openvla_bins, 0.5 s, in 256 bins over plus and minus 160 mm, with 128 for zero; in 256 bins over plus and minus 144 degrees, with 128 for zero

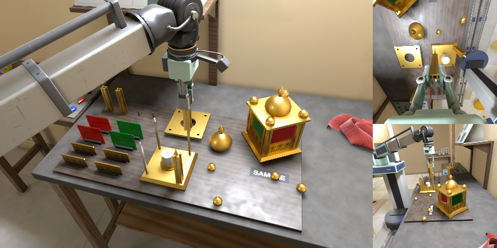R 0 -59 686, 6 74 67, -30 65 -70, 18. Camera 659, -6 -74 -67

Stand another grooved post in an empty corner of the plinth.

132 181 176 128 128 128 0
